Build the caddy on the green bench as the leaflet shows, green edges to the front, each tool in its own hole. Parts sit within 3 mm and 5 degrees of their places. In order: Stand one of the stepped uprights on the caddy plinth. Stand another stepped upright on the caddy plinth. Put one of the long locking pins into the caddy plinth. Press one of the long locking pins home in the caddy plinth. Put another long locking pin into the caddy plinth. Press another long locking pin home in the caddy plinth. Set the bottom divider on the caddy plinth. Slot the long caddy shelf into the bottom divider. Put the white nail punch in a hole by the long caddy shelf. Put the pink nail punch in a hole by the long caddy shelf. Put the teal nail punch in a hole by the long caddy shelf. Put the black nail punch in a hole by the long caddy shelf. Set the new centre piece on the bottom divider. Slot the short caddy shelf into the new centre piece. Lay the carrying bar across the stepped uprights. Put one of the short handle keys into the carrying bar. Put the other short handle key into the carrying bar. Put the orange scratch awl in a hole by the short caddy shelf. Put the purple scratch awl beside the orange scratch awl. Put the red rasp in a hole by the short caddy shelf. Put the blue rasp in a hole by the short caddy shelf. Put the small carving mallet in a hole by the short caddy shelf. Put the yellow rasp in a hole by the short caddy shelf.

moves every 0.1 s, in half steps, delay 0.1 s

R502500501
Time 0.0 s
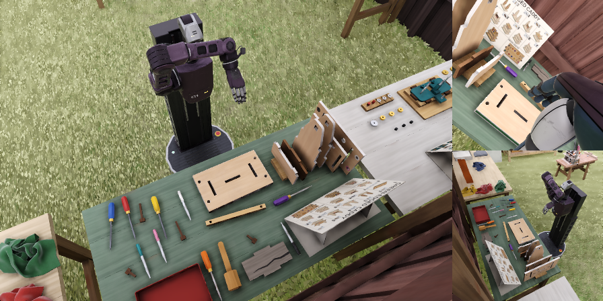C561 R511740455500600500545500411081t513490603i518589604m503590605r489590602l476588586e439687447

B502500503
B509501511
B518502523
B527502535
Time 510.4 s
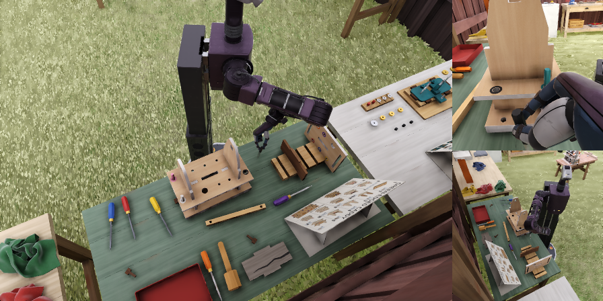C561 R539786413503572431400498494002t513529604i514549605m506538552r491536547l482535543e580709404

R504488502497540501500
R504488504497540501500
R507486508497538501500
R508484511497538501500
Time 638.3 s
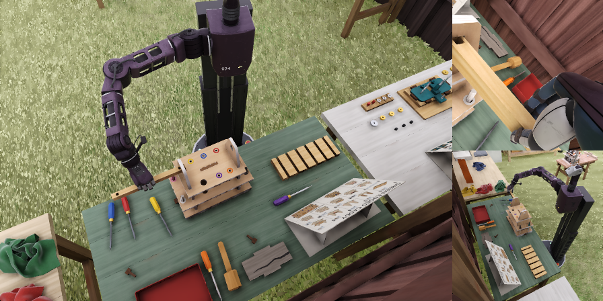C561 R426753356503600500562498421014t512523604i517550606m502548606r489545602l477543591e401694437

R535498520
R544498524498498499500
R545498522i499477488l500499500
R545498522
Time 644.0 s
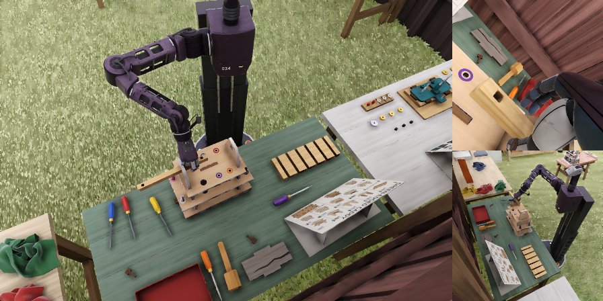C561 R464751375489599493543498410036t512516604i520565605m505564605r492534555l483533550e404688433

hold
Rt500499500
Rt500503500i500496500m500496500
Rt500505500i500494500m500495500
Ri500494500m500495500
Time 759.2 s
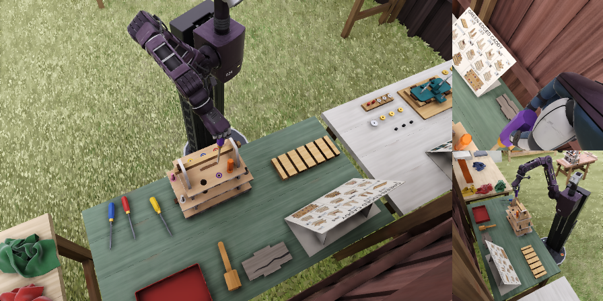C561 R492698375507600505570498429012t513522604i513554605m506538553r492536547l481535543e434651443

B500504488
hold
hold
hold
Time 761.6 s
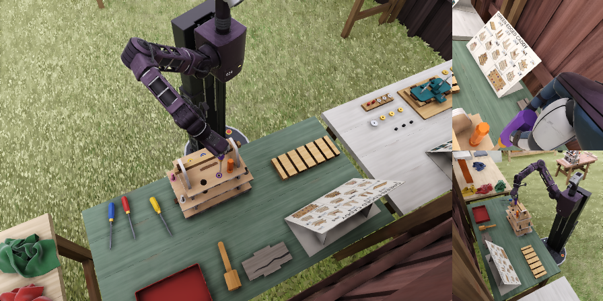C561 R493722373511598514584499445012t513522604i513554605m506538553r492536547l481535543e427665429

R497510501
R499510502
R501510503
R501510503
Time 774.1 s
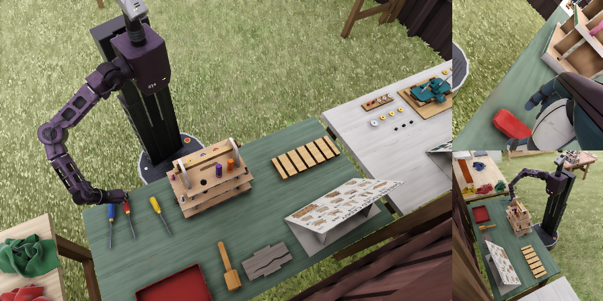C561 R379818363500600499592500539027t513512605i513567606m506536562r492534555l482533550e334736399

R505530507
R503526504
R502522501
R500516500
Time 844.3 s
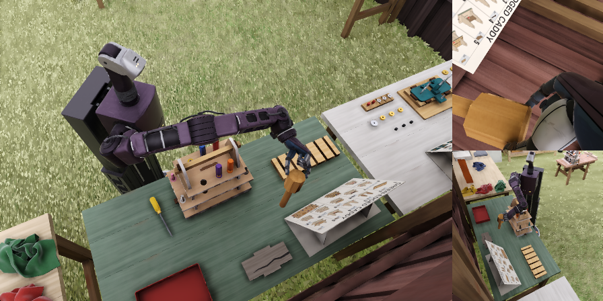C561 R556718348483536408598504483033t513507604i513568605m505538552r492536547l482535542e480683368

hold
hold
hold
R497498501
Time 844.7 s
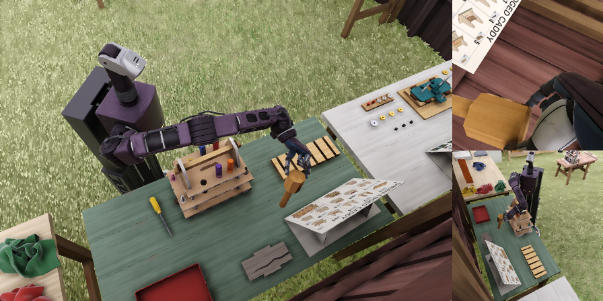C561 R556718348483536408598504483033t513507604i513568605m505538552r492536547l482535542e480683368

hold
hold
hold
B501502497
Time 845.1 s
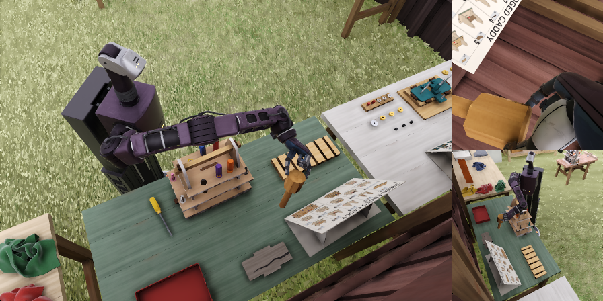C561 R556718348483536408598504483033t513507604i513568605m505538552r492536547l482535542e480683368

B504509487
B508519472
B513529458
B517538447
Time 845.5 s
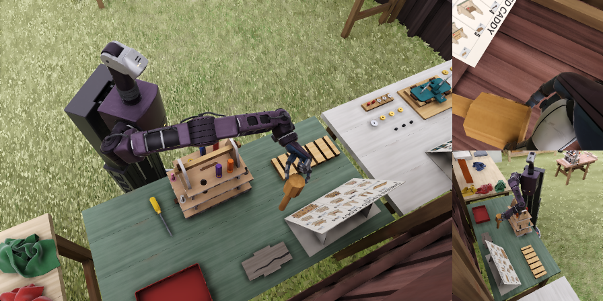C561 R556717341474537411596504474033t513507604i513568605m505538552r492536547l482535542e482683369

B521544437
B523548430
B525550427
R498498499 B524550427
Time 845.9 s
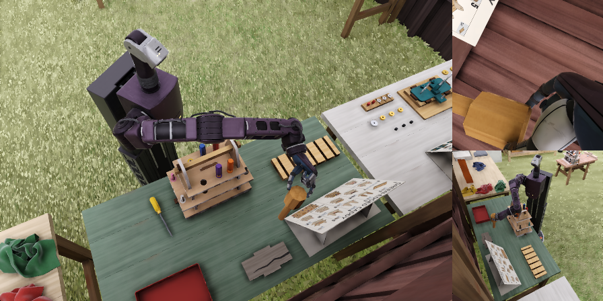C561 R555718329458536417590504456033t513507604i513568605m505538552r492536547l482535542e487683369

B523548430
B522544435
B519538445
B514531455
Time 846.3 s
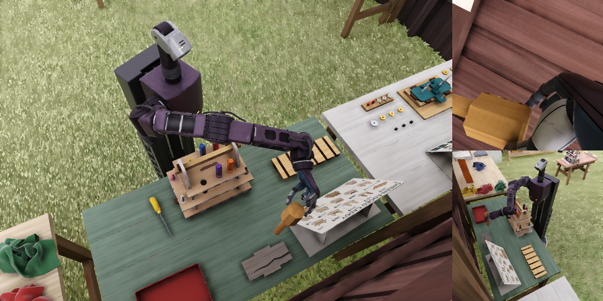C561 R552718316443536426580504440033t513507604i513568605m505538552r492536547l482535542e493683368

B509522468
B505511483
B501505492
B499509487
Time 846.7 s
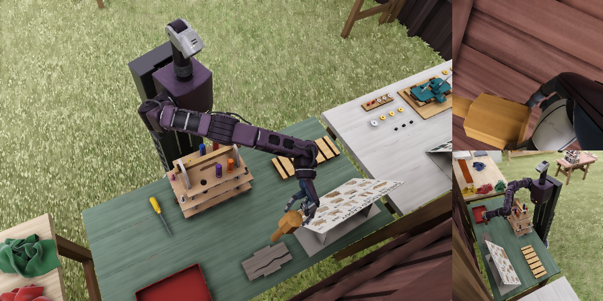C561 R550717312438536430576504435033t513507604i513568605m505538552r492536547l482535542e494682368

B497519474
B496530460
B495539448
B496546438
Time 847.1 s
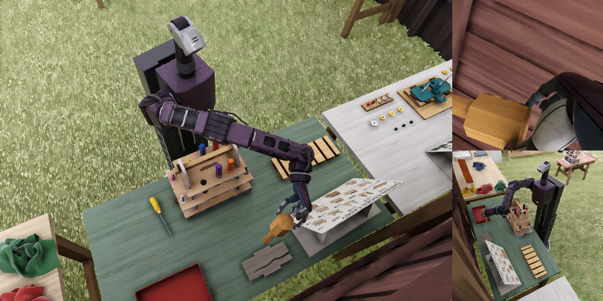C561 R542718310431536438568504427033t513507604i513568605m505538552r492536547l482535542e494683373

B496550431
B495553426
B495554426
B495553428
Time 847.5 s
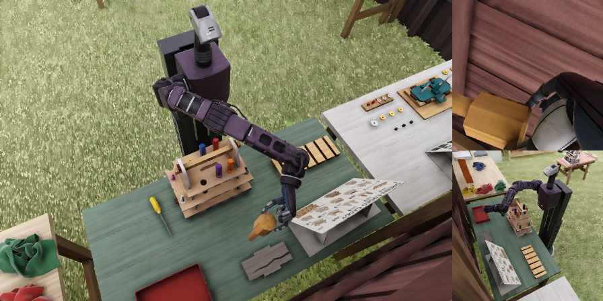C561 R527718309419537454551504414033t513507604i513568605m505538552r492536547l482535542e493683381

B496549433
B496543440
B496536451
B496527463
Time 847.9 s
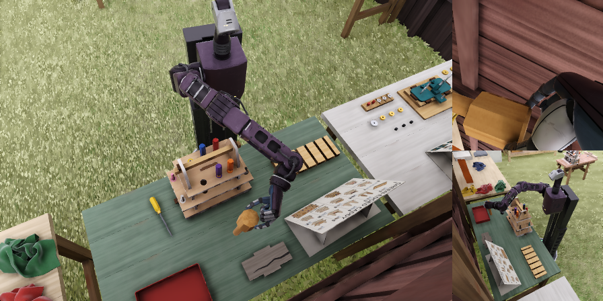C561 R515718312412536471533504406033t513507604i513568605m505538552r492536547l482535542e494683388

B498517476
B499507489
B496506491
B490512481
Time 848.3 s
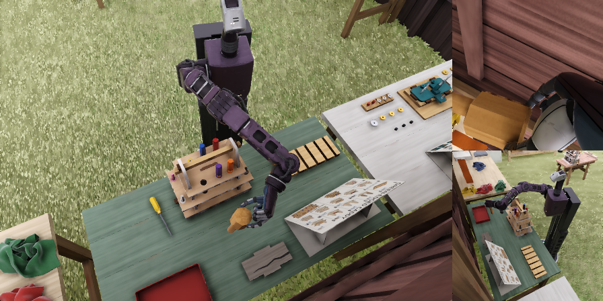C561 R510718312410537475528504404033t513507604i513568605m505538552r492536547l482535542e495683390

B483522465
B477530452
B472538442
B468543434
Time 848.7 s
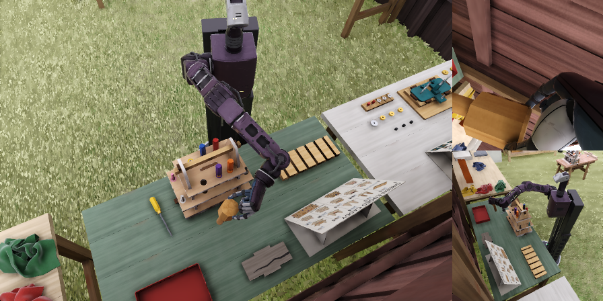C561 R498717326408536489514504401033t513507604i513568605m505538552r492536547l482535542e494682402

B466546428
B467546427
B467546428
B469543433
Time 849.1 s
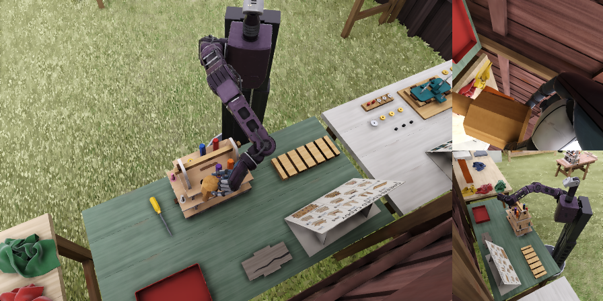C561 R484718344407537507494504400033t513507604i513568605m505538552r492536547l482535542e495683422

B472538441
Rt501516498 B477531452
B482523464
B490513479
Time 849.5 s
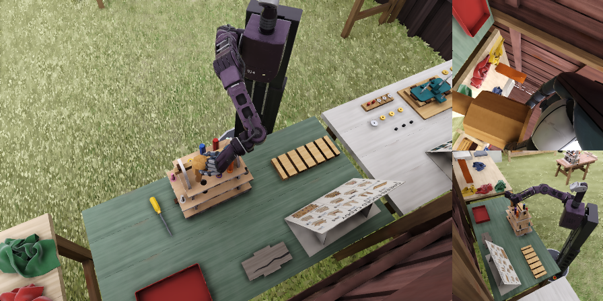C561 R477717361409536521479503402033t514507604i513568605m505538552r492536547l482535542e499683435

hold
hold
hold
Rt499516499
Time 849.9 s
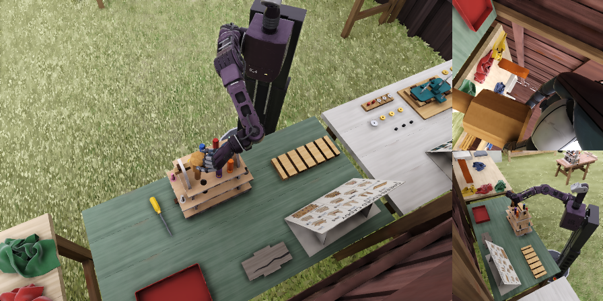C561 R476718360409537522478504402033t514507604i513568605m505538552r492536547l482535542e500683436

hold
hold
hold
hold
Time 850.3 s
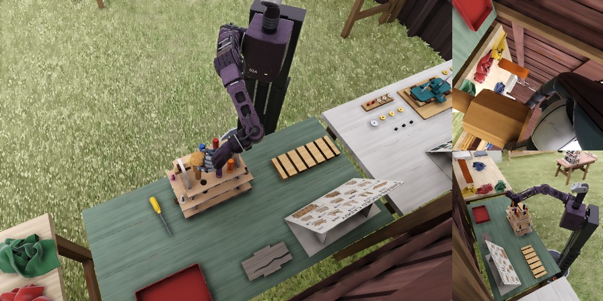C561 R476717361409536522478504402033t514507605i513568605m505538552r492536547l482535542e500683436

R508516506500498500500
R517532511500496500500
R521540513500494500500
R518536509500494500500
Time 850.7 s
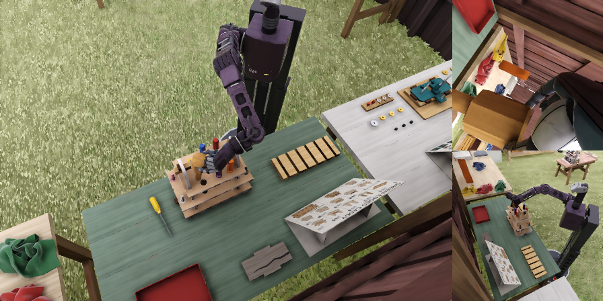C561 R479724362409536519481504402033t514507605i513568605m505538552r492536547l482535542e499683436

R513522506
hold
R503500504t498517498
hold
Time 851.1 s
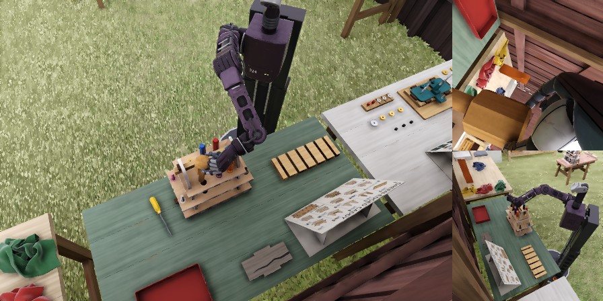C561 R480726362409536518482504402033t514507605i513568605m505538552r492536547l482535542e499684436

hold
R501496503
R501494503498500499500
R501492503
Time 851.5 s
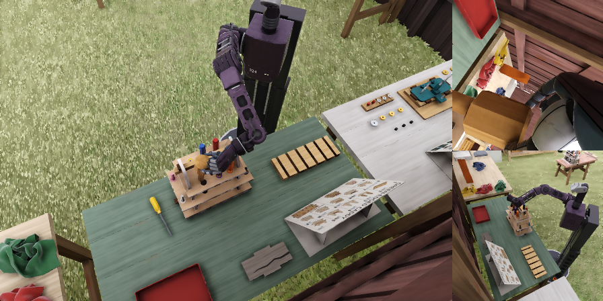C561 R479726362409537518482503402033t513508605i513568605m505538552r492536547l482535542e499683436

R500494504496500498500
R498496504
R498498504497500496500
R498498504497502496500
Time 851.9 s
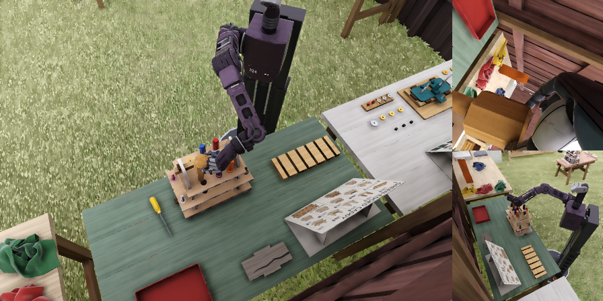C561 R479725363410539517482502402033t513508605i513568605m505538552r492536547l482535542e498682436

R497496505497502496500
hold
R498496504497500496500t500516498
R498498504
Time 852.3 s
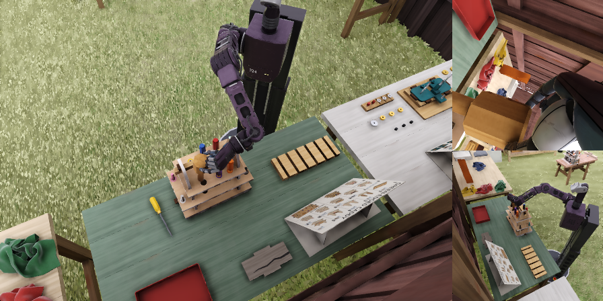C561 R478725363411542517481501402033t513507604i513568605m505538552r492536547l482535542e497682437

R498496504496500498500
R500496504496500498500
R500496504497500496500e486498502
R497498505497500496500
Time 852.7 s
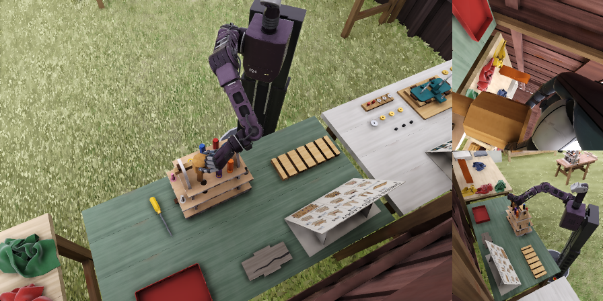C561 R478725363411544516482499402033t513507604i513568605m505538552r492536547l482535542e495681437

R497498505497500496500
R498500504
R501502503498500499500
R501506503
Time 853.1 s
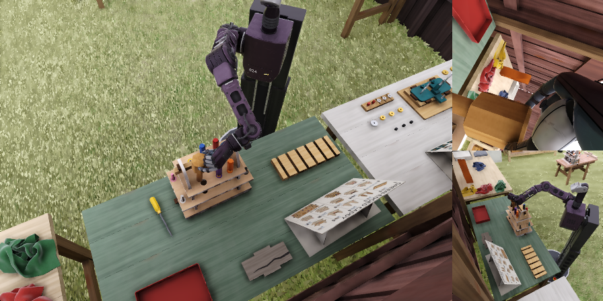C561 R477726364412545516482498402033t513507604i513568605m505538552r492536547l482535542e493680437

R504510502
R504510502t501517498
R501496503
hold
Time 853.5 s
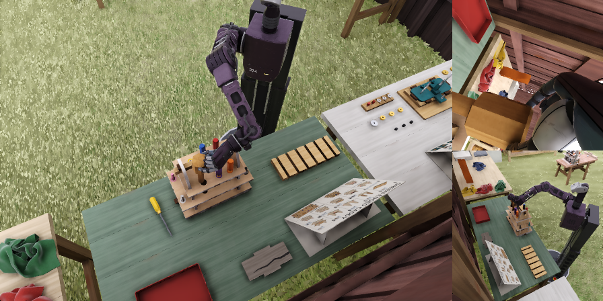C561 R477726364412545515482498402033t513508604i513569605m505538552r492536547l482535542e493681437

R499496502
hold
hold
hold
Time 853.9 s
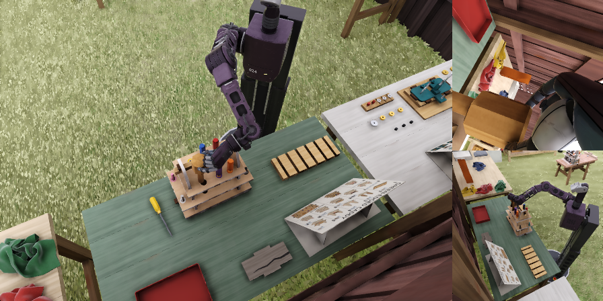C561 R477726364412545516482498402033t513508604i513569605m505538552r492536547l482535542e493681437

R504500502498500495500
R502500501497500487500
R501498503496500480500e466502505
R498498504495500475500t502516499i501484498
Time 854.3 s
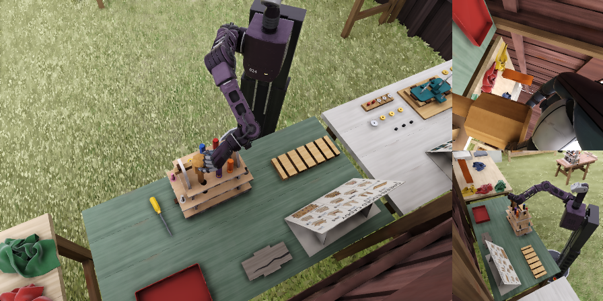C561 R477726364416552515481498402033t512508604i513569605m505538552r492536547l482535542e490680438

R496496503494500472500
R496496503495500470500
R499496502495500470500
R499496502495498470500
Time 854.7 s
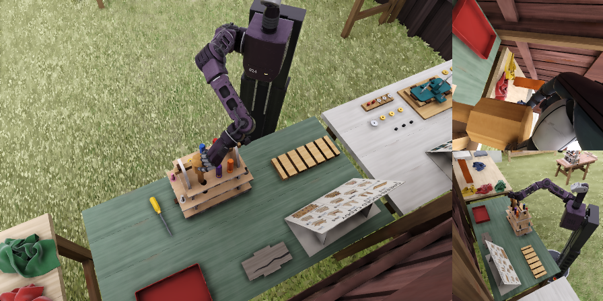C561 R477726364428568513481498402033t512507605i512568605m505538552r492536547l482535542e483679440

R499496502494498472500
R496496503494500472500
R499498502496500473500
R499498502496500471500
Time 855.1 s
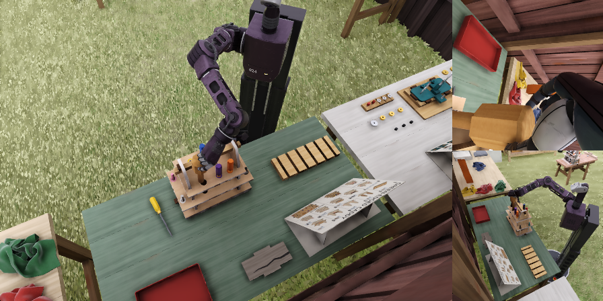C561 R476726364442581509481498402033t512507605i512568605m505538552r492536547l482535542e476679443

R499498502495498470500
R496498503494498472500
R496498503494500472500
R496498503494500472500
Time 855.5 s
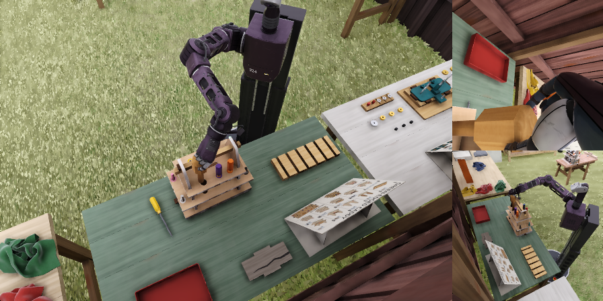C561 R476725364461592505481498402033t512507605i512568605m505538552r492536547l482535542e469680445

R499498502495500470500
R499498502495498470500
R499498502495500475500
R499498502496500478500
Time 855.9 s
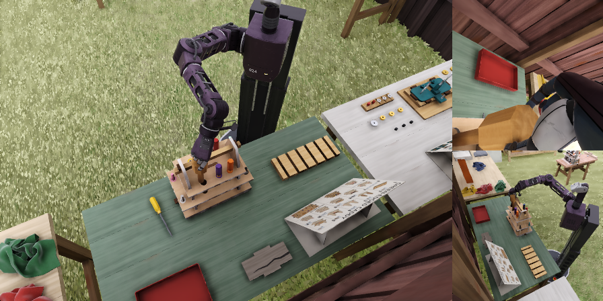C561 R476725364477597502481498402033t513507605i512568605m505538552r492536547l482535542e463682448

hold
hold
R504500502
hold
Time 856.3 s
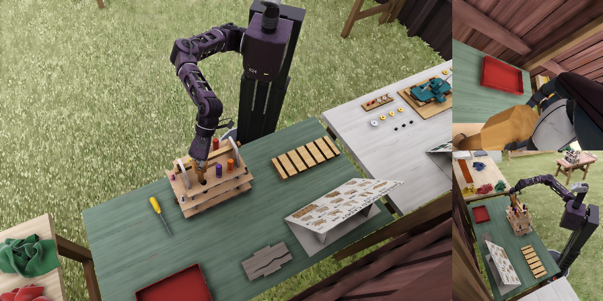C561 R476725364483599501481498402033t513508605i512568605m505538552r492536547l482535542e461682449

hold
R502494501
R502488501
R504486502499500497500
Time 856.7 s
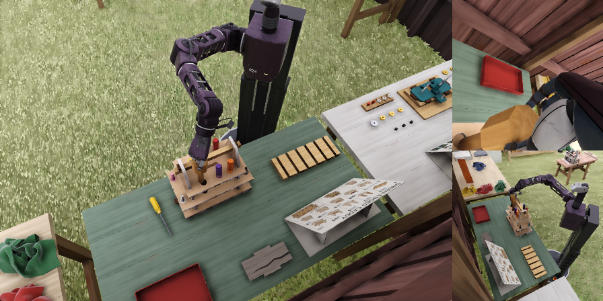C561 R476725364483599501481498402033t513507605i512568605m505538552r492536547l482535542e461682449

R505488503497500496500
R504492504
R503496504496500498500
R503498504497500496500
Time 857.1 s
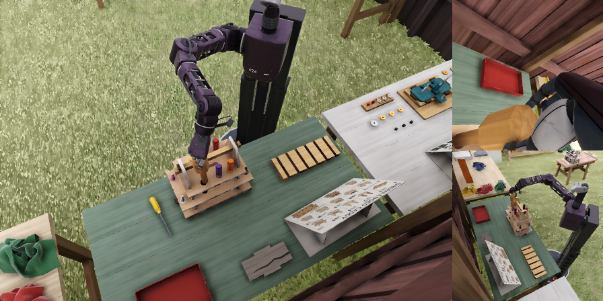C561 R476723364485599499481496402033t514508605i512568605m505538552r492536547l482535542e460682450

R504498502497500496500
R504498504497500496500
R504498504497500496500e495494506
hold
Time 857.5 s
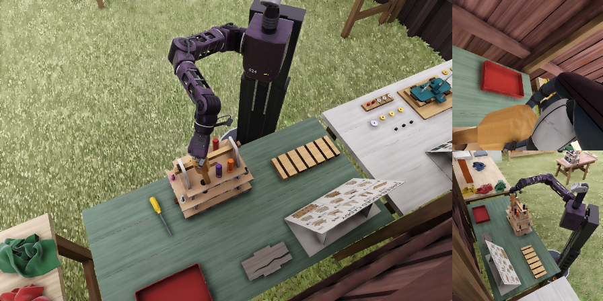C561 R476724364488599498481495402033t514508605i512568605m505538552r492536547l482535542e459682451

R504496502
Rt499516498
hold
hold
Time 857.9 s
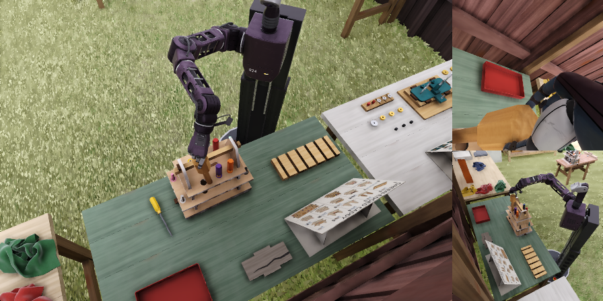C561 R476723364488599498481495402033t513508605i512568605m505538552r492536547l482535542e459681451

R494498504
R487500504
R484500505
R484500505
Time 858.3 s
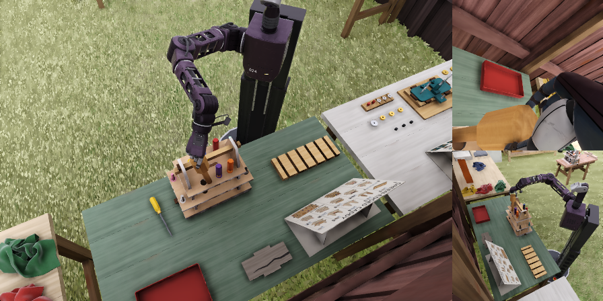C561 R474724365488599498481495402033t512508604i512568605m505538552r492536547l482535542e457682452

R484500505
R484500505
R491498504
hold
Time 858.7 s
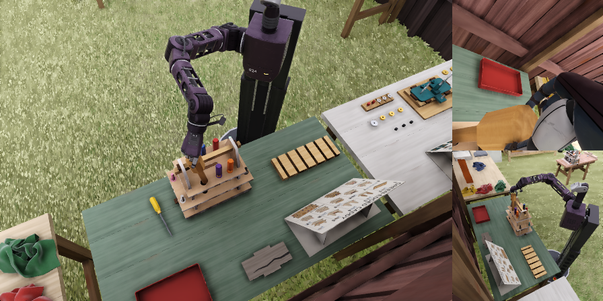C561 R470724366488599498481495402033t512508604i512568605m505538552r492536547l482535542e455683453

hold
hold
hold
hold
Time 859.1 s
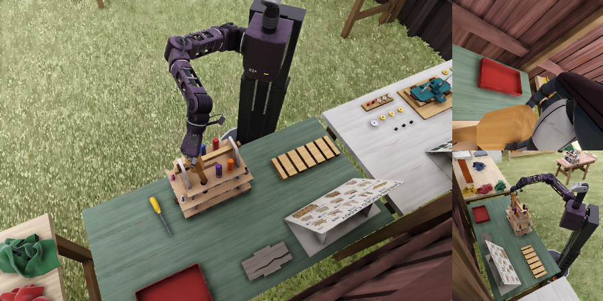C561 R470724366488599498481495402033t512508604i512568605m505538552r492536547l482535542e455683453

R499498502
R495500502
R492502503
R494502504
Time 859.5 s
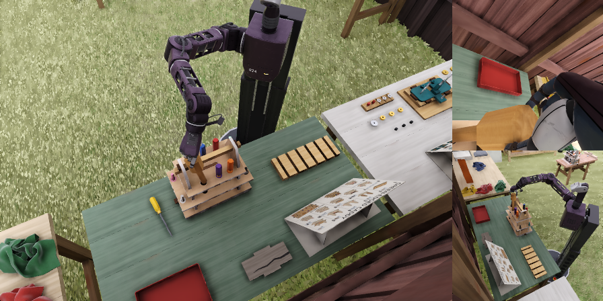C561 R469725366488599498481495402033t512508604i512568605m505538552r492536547l482535542e455683453

R498504504
R501508503
R504510502
R504510502
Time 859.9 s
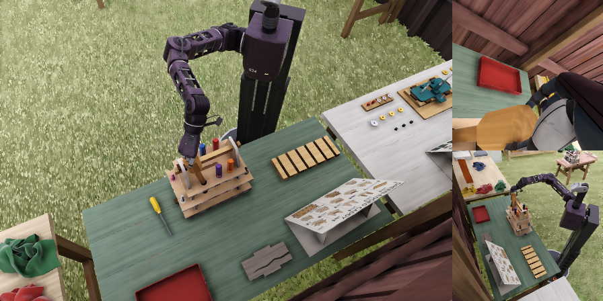C561 R468726366488599498481495402033t512508604i512568605m505538552r492536547l482535542e454684454

R504508502
R504508502
R504510502
R504510502
